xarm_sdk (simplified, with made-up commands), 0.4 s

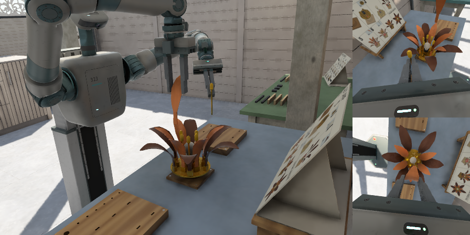R 548 -56 363, 0 1 -100, 100 0 0, 45. L 540 210 279, 42 -60 -68, -82 -57 -1, 5. Base. Camera 1031 -770 578, -53 77 -34, 83 55 -5
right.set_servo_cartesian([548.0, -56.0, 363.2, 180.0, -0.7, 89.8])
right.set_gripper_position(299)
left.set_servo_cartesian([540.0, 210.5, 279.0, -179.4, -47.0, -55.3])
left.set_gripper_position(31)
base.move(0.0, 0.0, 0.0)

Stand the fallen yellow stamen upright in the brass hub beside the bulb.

right.set_servo_cartesian([554.0, 52.9, 333.8, 179.5, -1.5, 90.4])
right.set_gripper_position(233)
left.set_servo_cartesian([539.9, 210.4, 279.4, -179.4, -47.0, -55.4])
left.set_gripper_position(0)
base.move(-0.2, 0.0, 0.0)
